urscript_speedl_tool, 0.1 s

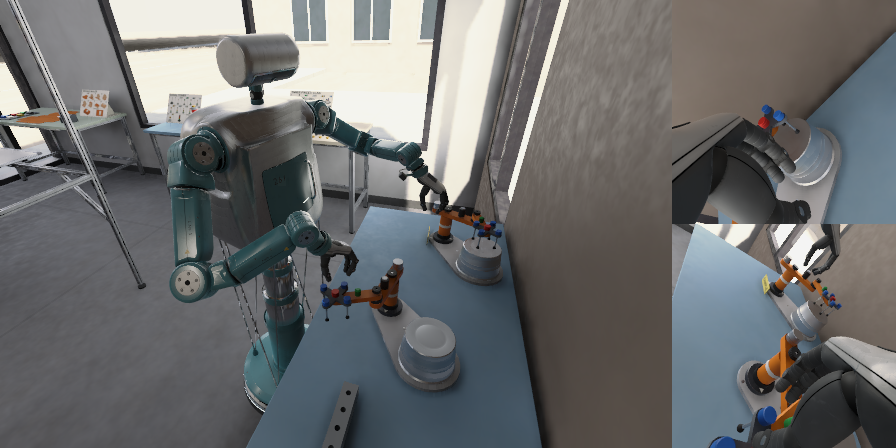R -11 612 718, 1 100 -2, 84 0 54, 45, tips 16 17 125, 21 77 125, 4 76 125. L 339 599 1058, 0 100 0, -93 0 37, 31, tips 15 -24 124, 22 -70 126, 4 -70 125. Base. Camera 852, -1 53 85, 100 3 0

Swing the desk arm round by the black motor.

speedl(in_tool([-0.029, 0.148, -0.004, 0.00, 0.05, 1.16]), a=5) # right
rq_move(133) # right
set_thumb([0.000, 0.000, 0.000]) # right
set_index([0.000, 0.000, 0.000]) # right
set_middle([0.000, 0.000, 0.000]) # right
speedl(in_tool([0.000, 0.000, 0.000, 0.00, 0.00, 0.00]), a=5) # left
rq_move(172) # left
set_thumb([0.000, 0.000, 0.000]) # left
set_index([0.000, 0.000, 0.000]) # left
set_middle([0.000, 0.000, 0.000]) # left
set_base([0.000, 0.000, 0.00])
